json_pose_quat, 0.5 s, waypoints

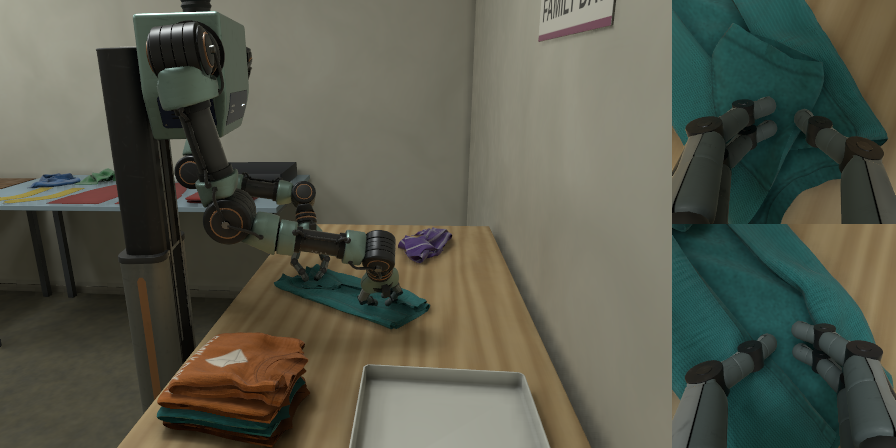R 447 -51 20, 6 64 -77, 95 20 25, 13, tips 0 -15 145, 12 15 146, -12 15 147. L 272 112 27, 9 -53 -84, -97 -22 4, 16, tips 0 18 146, 12 -15 147, -12 -14 146. Base. Camera 344 -1243 565, 0 96 -28, 100 -1 -3
{"right": {"position": [0.447, -0.051, 0.020], "rotation": [0.176, -0.559, -0.755, -0.294], "gripper": 0.013, "thumb": [0.000, -0.015, 0.145], "index": [0.012, 0.015, 0.146], "middle": [-0.012, 0.015, 0.147]}, "left": {"position": [0.272, 0.112, 0.027], "rotation": [0.190, 0.753, -0.595, 0.208], "gripper": 0.016, "thumb": [0.000, 0.018, 0.146], "index": [0.012, -0.015, 0.147], "middle": [-0.012, -0.014, 0.146]}, "base": [0.000, 0.000, 0.000]}

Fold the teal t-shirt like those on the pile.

{"right": {"position": [0.460, -0.038, 0.018], "rotation": [0.179, -0.503, -0.803, -0.264], "gripper": 0.015, "thumb": [0.000, -0.017, 0.146], "middle": [-0.012, 0.015, 0.146]}, "left": {"position": [0.256, 0.086, 0.028], "rotation": [0.247, 0.799, -0.510, 0.203], "gripper": 0.014, "thumb": [0.000, 0.017, 0.146], "index": [0.012, -0.015, 0.146], "middle": [-0.012, -0.016, 0.147]}}
